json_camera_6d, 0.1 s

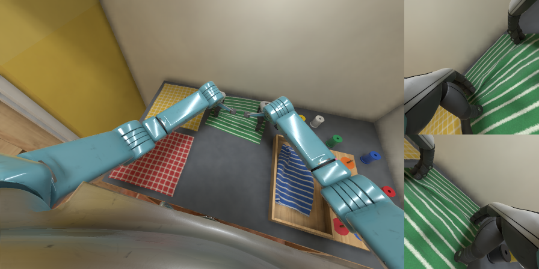R 250 -62 712, 1 52 86, 30 -82 49, 79, tips 15 -1 124, 21 93 125, 4 94 125. L 73 -109 741, 0 52 86, -30 82 -49, 35, tips 15 -23 124, 21 -71 125, 4 -75 125. Base. Camera 1366, 0 -53 -85
{"right": {"position": [0.250, -0.062, 0.712], "rotation": [-0.954, -0.255, 0.160, 0.301, -0.818, 0.490], "gripper": 0.079, "thumb": [0.015, -0.001, 0.124], "index": [0.021, 0.093, 0.125], "middle": [0.004, 0.094, 0.125]}, "left": {"position": [0.073, -0.109, 0.741], "rotation": [0.954, 0.255, -0.158, -0.300, 0.818, -0.492], "gripper": 0.035, "thumb": [0.015, -0.023, 0.124], "index": [0.021, -0.071, 0.125], "middle": [0.004, -0.075, 0.125]}, "base": [0.000, 0.000, 0.000]}

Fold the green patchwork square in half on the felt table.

{"right": {"position": [0.250, -0.062, 0.712], "rotation": [-0.954, -0.255, 0.160, 0.301, -0.819, 0.489], "gripper": 0.079, "thumb": [0.015, -0.001, 0.124], "index": [0.021, 0.094, 0.125], "middle": [0.004, 0.094, 0.125]}, "left": {"position": [0.073, -0.109, 0.741], "rotation": [0.954, 0.255, -0.158, -0.300, 0.817, -0.492], "gripper": 0.049, "thumb": [0.015, -0.013, 0.124], "index": [0.021, -0.079, 0.125], "middle": [0.004, -0.078, 0.125]}, "base": [0.000, 0.000, 0.000]}
